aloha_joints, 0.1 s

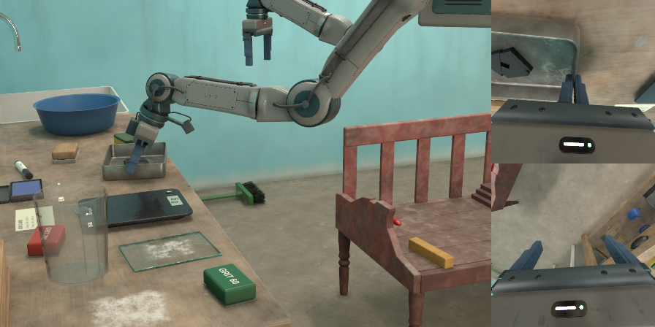R joints 48 0 68 0 -116 0, 725 -239 204, 0 0 -100, 0 100 0, 110. L joints 34 9 61 -5 -72 30, 751 383 33, 37 24 -90, -54 84 0, 3. Torso joints 915. Camera -268 1688 524, 46 -84 -29, -88 -47 -3
[0.588, 0.155, 1.069, -0.095, -1.262, 0.524, 0.03, 0.837, 0.000, 1.186, 0.000, -2.021, 0.000, 1.00, 0.915]

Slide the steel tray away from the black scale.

[0.574, 0.100, 1.100, -0.091, -1.253, 0.399, 0.00, 0.837, 0.000, 1.186, 0.000, -2.020, 0.000, 1.00, 0.915]
